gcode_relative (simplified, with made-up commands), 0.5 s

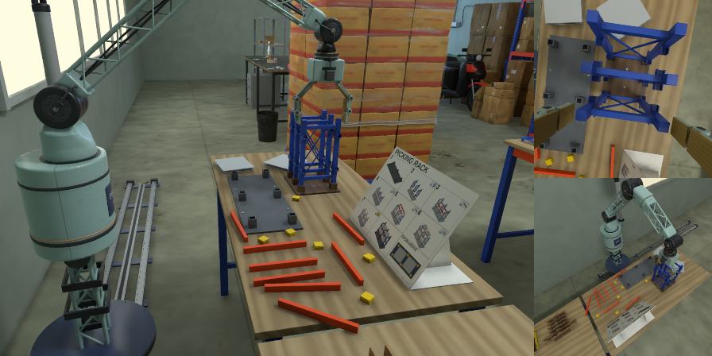R 947 -86 293, -1 0 -100, 100 -9 -1, 176. Base. Camera 294 -1469 658, 28 89 -37, 96 -29 1

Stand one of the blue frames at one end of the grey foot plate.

G91 G1 X0.2 Y0.0 Z-12.4 A0.0 B0.0 C0.0 S176.0
